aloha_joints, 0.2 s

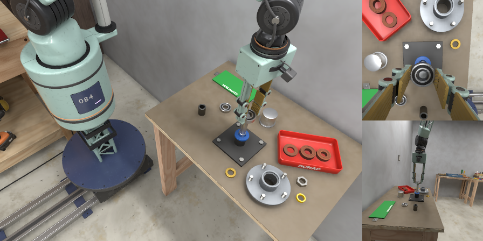R joints -26 35 110 0 35 33, 675 314 178, 0 0 -100, -13 -99 0, 50. Torso joints 143. Base. Camera 947 -194 805, -48 40 -78, 65 76 0
[-0.453, 0.614, 1.918, 0.001, 0.610, 0.583, 0.29, 0.143, 0.000, 0.000, 0.000]

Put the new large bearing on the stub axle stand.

[-0.453, 0.666, 1.938, 0.001, 0.536, 0.583, 0.23, 0.143, 0.000, 0.000, 0.000]
